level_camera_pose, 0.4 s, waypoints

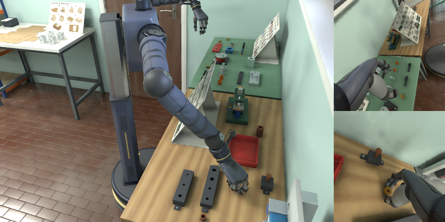R 238 856 712, 0 100 0, 72 0 -70, 24, tips 15 27 124, 24 65 125, 6 66 125, -10 40 66, -22 39 60. L 188 579 1769, 0 100 0, -45 0 89, 57, tips 15 -11 124, 24 -82 125, 6 -83 126, -10 -40 66, -21 -40 59. Base. Camera 1672, -2 56 83, 100 4 0
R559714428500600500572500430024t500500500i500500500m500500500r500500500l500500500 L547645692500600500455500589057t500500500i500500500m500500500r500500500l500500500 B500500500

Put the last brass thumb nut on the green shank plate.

R559714428500600500572500430008t501509498i499498500m500497500r500500498l501500498 L547645692500600500455500589056
